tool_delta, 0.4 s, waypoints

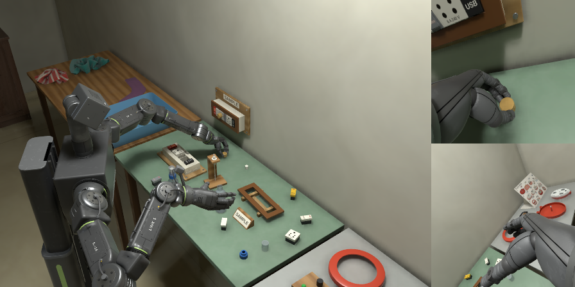R -23 973 1177, 49 37 79, 83 9 -55, 81, tips 13 -10 103, 18 89 104, 3 90 105, -11 90 102, -24 88 86. L -10 1357 1927, 31 93 -18, -50 0 -86, 19, tips 13 -22 104, 20 -54 106, 5 -55 105, -8 -33 50, -18 -33 45. Base. Camera 1378, -2 56 83, 100 4 0

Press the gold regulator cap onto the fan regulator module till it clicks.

R500499499 L465540437500500500485t501487496i499507498m500504498r501500499l500499498 B500500500
